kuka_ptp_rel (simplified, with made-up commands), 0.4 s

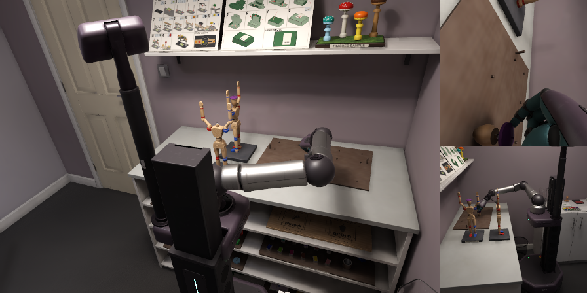R joints 77 81 79 83 -51 36 -88, 627 -263 75, 51 -26 -82, 45 89 0, 21, tips 15 22 124, 15 72 126, 6 44 67, -10 41 60, -22 41 54. Torso joints 644. Base. Camera -644 -399 859, 77 39 -50, 39 -91 -10

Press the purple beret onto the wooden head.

PTP_REL {A1 0.09, A2 0.07, A3 -0.08, A4 0.12, A5 -0.04, A6 -0.11, A7 -0.04}
GRIP(5.9)
